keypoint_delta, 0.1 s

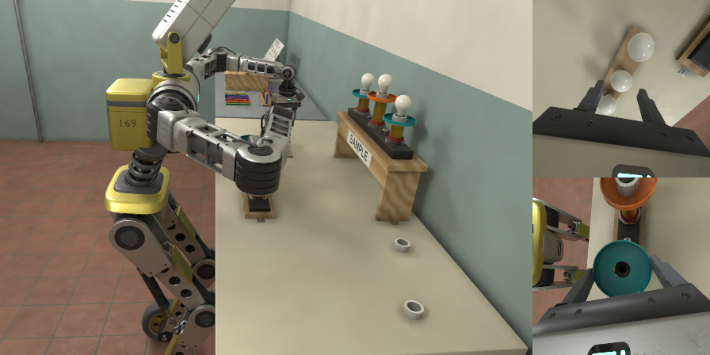R 15 486 1096, -20 85 48, 93 0 37, 97. L 108 509 1587, 0 100 0, -93 0 -37, 59. Base. Camera 618, 3 43 90, 100 -7 0

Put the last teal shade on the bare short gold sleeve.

R500505500517500507483500493 L500500500 B500500500
